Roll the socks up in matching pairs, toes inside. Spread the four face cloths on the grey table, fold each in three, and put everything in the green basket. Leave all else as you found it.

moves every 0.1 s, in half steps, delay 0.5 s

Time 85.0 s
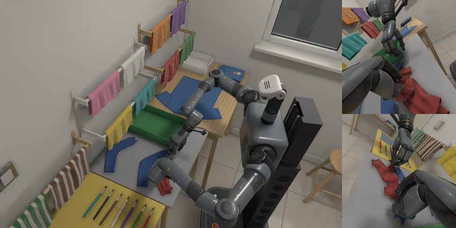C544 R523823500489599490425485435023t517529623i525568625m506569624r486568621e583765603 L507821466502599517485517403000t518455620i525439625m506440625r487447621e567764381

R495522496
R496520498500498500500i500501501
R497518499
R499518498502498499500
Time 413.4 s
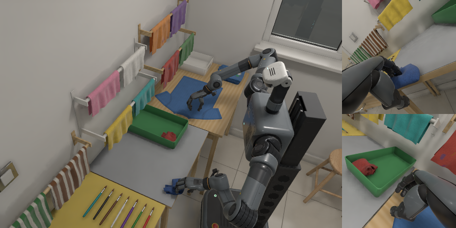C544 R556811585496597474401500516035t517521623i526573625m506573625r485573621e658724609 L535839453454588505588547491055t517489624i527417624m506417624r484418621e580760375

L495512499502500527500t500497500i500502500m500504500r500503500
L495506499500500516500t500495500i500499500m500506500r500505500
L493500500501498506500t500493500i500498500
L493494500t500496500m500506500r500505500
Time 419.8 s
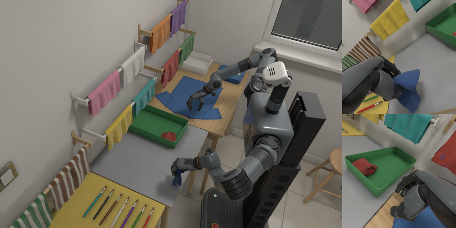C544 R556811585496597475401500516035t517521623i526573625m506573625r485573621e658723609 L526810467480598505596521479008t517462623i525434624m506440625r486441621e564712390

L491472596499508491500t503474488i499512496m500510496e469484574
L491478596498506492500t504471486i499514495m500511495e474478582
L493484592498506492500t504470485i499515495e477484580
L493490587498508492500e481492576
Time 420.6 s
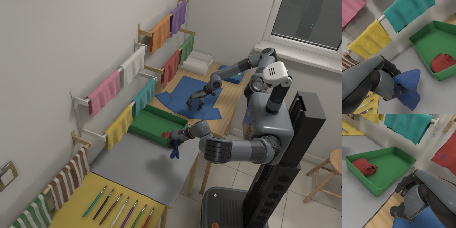C544 R556811585496597474401500516035t517521623i526573625m506573625r485573621e658723609 L522798503493600502595508470007t517462623i525435623m506441624r486442621e550704419

L494502577e495514568
L495502579502504499500e500516567
L496504581502506499500e502518568
L496506581499504498500e505522569
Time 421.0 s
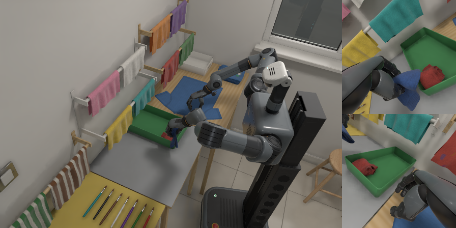C544 R556811585496597475401500516035t517521623i526573625m506573625r485573621e658723609 L520797522496600501594504466007t518461623i525435623m506441624r486442621e547705435

L496506581499504498500e507526568
L496510581e511530567
L496512581502504499500e515534565
L499510565501504497500e513534555
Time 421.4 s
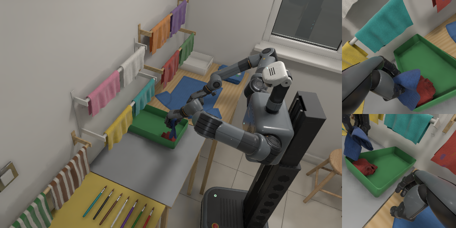C544 R556811585496597474401500516035t517521623i526573625m506573625r485573621e658724609 L519798539498600501593502463007t518461623i525435623m506441624r486442621e547708451

L499504531500502500500e508516526
L499500505t503472487i499513496m500511496
Lt503475489i499512497m500510497
Lt501482493i499508498m500508497
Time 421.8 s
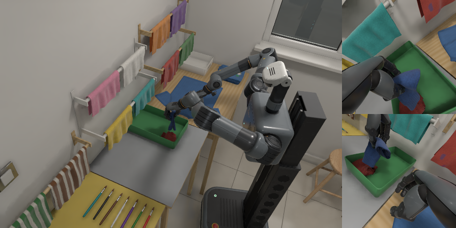C544 R556811585496597474401500516035t517521623i526573625m506573625r485573621e658723609 L518800560500600500592500460007t518461623i525435623m506441624r486442621e549715466

Lt501487495i500506499m500507498r500501500
hold
Lt501486495
hold
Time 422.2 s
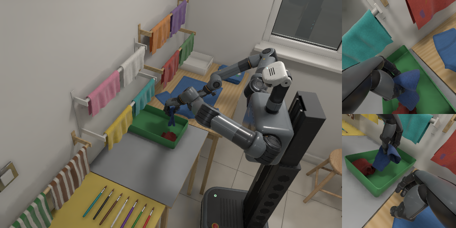C544 R556811585496597474401500516035t517521623i526573625m506573625r485573621e658724609 L518801564500600499591500459007t518461623i525435624m506441625r486442621e550717470

hold
hold
hold
hold
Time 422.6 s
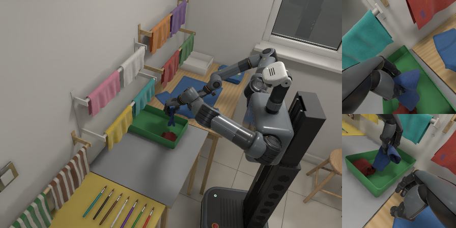C544 R556811585496597474401500516035t517521623i526573625m506573625r485573621e658724609 L518801564500600500591500459008t518463623i525434624m506441625r487443621e550717470

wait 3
L487516505511506503500
L475530512522514506500
L475536510526516506500t501483494i499507498m500507497
L481534507526516506500t501480492i499509497m500508496
L487532505526516506500t502477490i499511496m500509496
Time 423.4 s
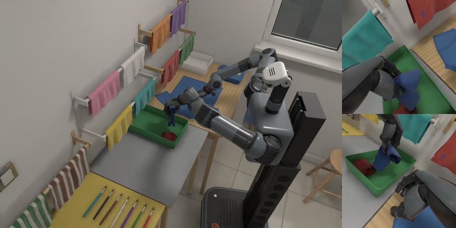C544 R556811585496597474401500516035t517521623i526573625m506573625r485573621e658724609 L518801564500600500591500459008t518463623i525434624m506441625r487443621e550717470

L490530503526516506500t502475489i499513496m500510496
L495528499526518506500t503472487i499514496m500511496
L497526495524516505500t503469485i499516495m500512495e487566454
L503526494512510497500
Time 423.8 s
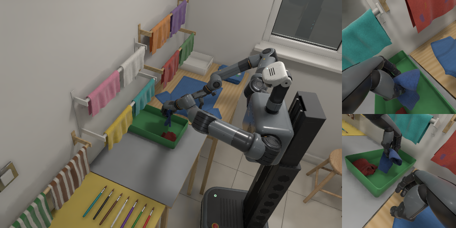C544 R556811585496597474401500516035t517521623i526573625m506573625r485573621e658724609 L512809567496598519585514450008t518462623i525435624m506441625r487443621e546726464

L509524492501506490500
L517520490495506487500t502473487i499515495m500512495
L522516487494504485500t501479491i499511497m500510496r500501500
L523516484494504485500t500487495i499507498m500507497
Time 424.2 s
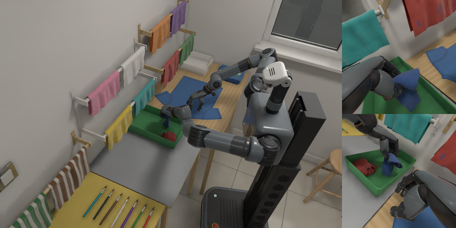C544 R556811585496597474401500516035t517521623i526573625m506573625r485573621e658723609 L511815567496593536578525443007t519461623i525434624m506441625r487443621e542739455

L521514485492504486500
L519512489489502485500
L518514492486502483500t500484494i499508498m500508497
L517512493485502481500
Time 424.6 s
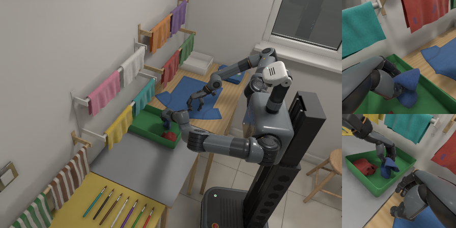C544 R556811585496597474401500516035t517521623i526573625m506573625r485573621e658723609 L515819565505594533579517440007t519461623i525434624m506441625r487443621e542740453

L514510492485502481500t501480492i499510497m500509497
L511510491485500481500t502477490i499512496m500509496e528448560
L508510493483500482500t502474489i499513496m500510496e531458554
L505510497484500484500t503471486i499515495m500511495e521486541
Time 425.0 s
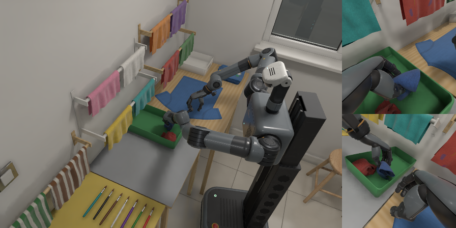C544 R556811585496597474401500516035t517521623i526573625m506573625r485573621e658723609 L520822562517595526578503438008t518462623i525434624m506441625r487444621e543733457

L506510499485500481500t503468484i499516495m500512495e506516518
L506510499484500480500
L503512498484502480500
L500512500482502481500t503471486i499514495m500511495
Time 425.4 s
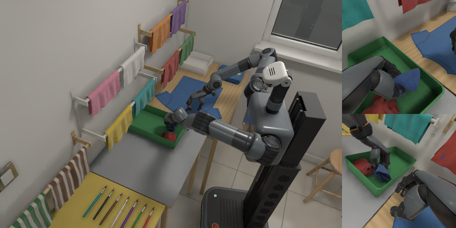C544 R556811585496597474401500516035t517521623i526573625m506573625r485573621e658723609 L523824561531594515577485438007t518462623i525435624m506442625r487444621e548723468

L501512502482500481500t502477490i499509497m500509496
L502510503484500480500t501485495i500505499m500507498
L500510504484500480500
L498510504485500481500e534560547
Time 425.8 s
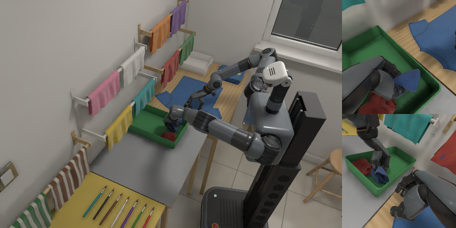C544 R556811585496597474401500516035t517521623i526573625m506573625r485573621e658723609 L524827560544590504573467441007t518462623i525436624m506442625r487444621e548730470

L498510504486500483500t501483494e550566559
L502508499489500488500i499507498r500501500
L502504496t502480492i499509497m500508496
Lt501483494i499507498m500507497
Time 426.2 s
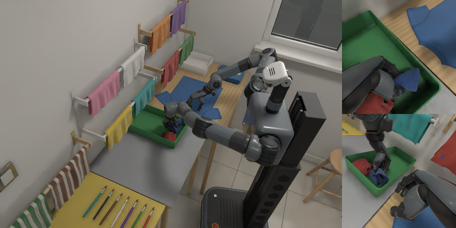C544 R556811585496597474401500516035t517521623i526573625m506573625r485573621e658723609 L525829561559580492565446447008t517463624i525435624m506442625r487444621e551742476

hold
hold
hold
L500500500
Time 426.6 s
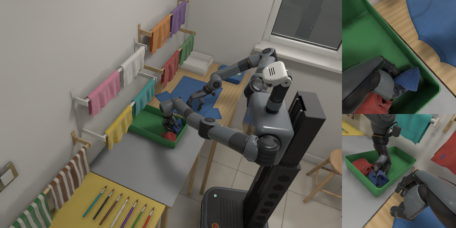C544 R556811585496597474401500516035t517521623i526573625m506573625r485573621e658723609 L525830561565575487561438451008t517463624i525436624m506442625r487445621e559751484

hold
hold
hold
hold
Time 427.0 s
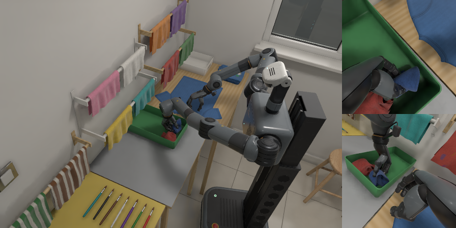C544 R556811585496597474401500516035t517521623i526573625m506573625r485573621e658723609 L525830560565575487561438451008t517463624i525436624m506442625r487445621e559751484

L508502498498498501500
L517502493
L516502491498496501500e473490469
L510504494498496504500t501485495i500506499e483500475
L506504499501496509500t501487496i500504499m500506498e481502472
L501502502505496516500t501488496
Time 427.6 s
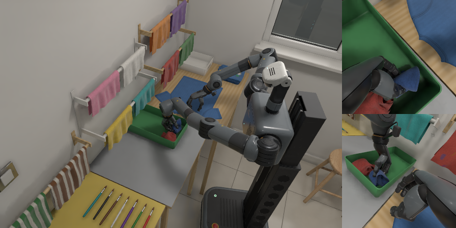C544 R556811585496597474401500516035t517521623i526573625m506573625r485573621e658723609 L526831560565575487562438452008t517463624i525436624m506442625r487445621e558750483

L498502504508498521500t500491497i500504499m500504498r500499500
L494502506509498520500t500499499i500504500m500500499r500496500
L494502506509496520500t500504499i500503500m500496499r499493500
L494502506508496521500i500503500e490486483
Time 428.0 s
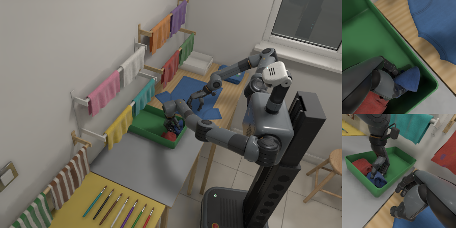C544 R556811585496597474401500516035t517521623i526573625m506573625r485573621e658724609 L528831559561579489567442454008t517464624i525435624m506442625r487445621e553749476

L493500504507498519500t500507499i500499500m500493499r499493500e492488486
L493500504505498520500t500504500i500500501m500496500r500497500e495486496
L493500504505496520500t500509500i501494500m500492500r499493500e497482499
L494500506505496520500t500505500i500496500m500497500r500497500e500482500
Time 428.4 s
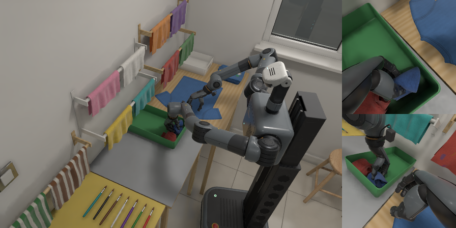C544 R556811585496597474401500516035t517521623i526573625m506573625r485573621e658724609 L526832561549587494575455452012t517466624i525436625m506440625r486441621e549745471

L494500506505498520500t500510499i501492499m500494500r499492500e501484502
L496500505505498520500t500505499i500497500m500499500r500497500
L495500503505498520500t500509499i501493500m500494500r499493500
L498500504505498520500t500505500i500497500m500496500r500496500
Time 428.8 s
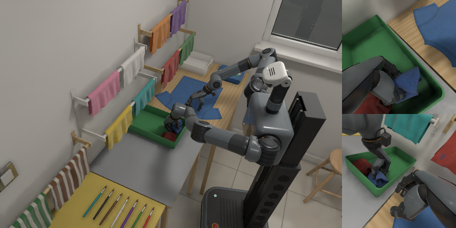C544 R556811585496597474401500516035t517521623i526573625m506573625r485573621e658724609 L524832562535594499582469452023t517473624i525435625m506434624r486435621e548741470

L497494502505498516500t501507500i501495500m500494500r499494500
L498488501503500512500i500497500
L497480499502500511500t501504500i500496500m500497500r500497500
L497470499501500509500t500499501i500497500m500497500r500497500
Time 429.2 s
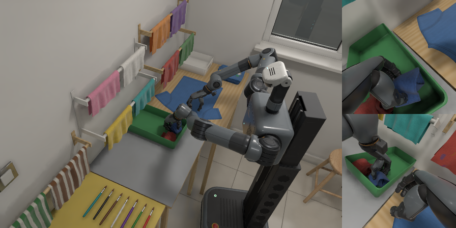C544 R556811585496597474401500516035t517521623i526573625m506573625r485573621e658723609 L522832563520598503587484453037t517482623i526429625m506429624r485429621e548739470

L497464499501500509500t499497501
L497460499501500509500t499496501m500499500r500499500e499468494
L495456496499496505500e502462499
L491450489494492506500t500498500i500501500m500501500r500501500
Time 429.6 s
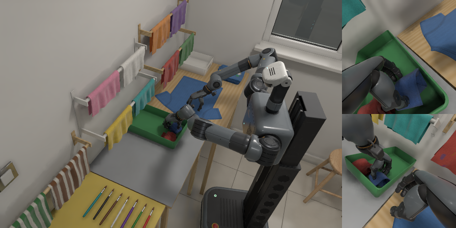C544 R556811585496597474401500516035t517521623i526573625m506573625r485573621e658723609 L522830563509599505588495453049t517489623i526423625m506423624r485423621e548737469

L490442483491492505500t500496500i500502500
L489442481492492502500t500499500i500501500m500501500r500501500
L493462488494494501500
L497488495
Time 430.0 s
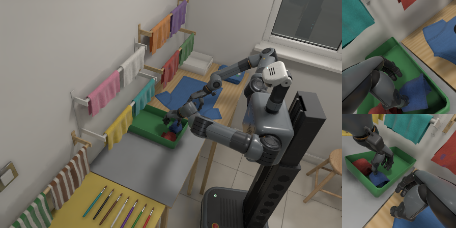C544 R556811585496597474401500516035t517521623i526573625m506573625r485573621e658723609 L520819563502600504589500455048t517485624i526422625m506421624r485421621e547731468

hold
hold
L491488480514496501500t500499500r500501500
L481476460526490501500i500501500m500502500r500502500e479484436
